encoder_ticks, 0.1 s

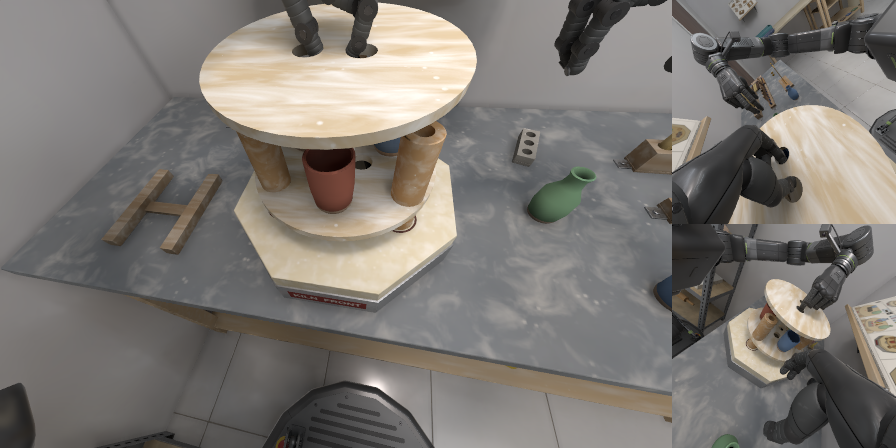R joints 133 42 -76 73 129 -98 -44, 545 -196 248, 0 1 -100, 0 100 1, 69, tips 15 5 124, 24 89 126, 7 88 126, -10 40 66, -21 39 60. L joints 141 33 -83 80 134 -86 -31, 509 71 266, -1 0 -100, 0 100 0, 7, tips 15 -32 124, 15 -62 125, 7 -45 63, -10 -43 56, -22 -41 51. Torso joints 82. Base. Camera 252 16 361, 54 16 -83, 18 -98 -7
3564,2531,1186,2877,3519,932,1549,69,15,5,124,24,89,126,7,88,126,-10,40,66,-21,39,60,3650,2421,1106,2961,3574,1075,1696,7,15,-32,124,15,-62,125,7,-45,63,-10,-43,56,-22,-41,51,82,0,0,2048

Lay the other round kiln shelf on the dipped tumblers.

3565,2532,1187,2878,3520,932,1551,69,15,5,124,24,89,125,7,89,126,-10,40,66,-21,39,60,3648,2419,1099,2970,3572,1091,1699,0,19,-64,110,22,-31,110,7,-45,63,-10,-44,56,-21,-41,51,81,0,0,2048
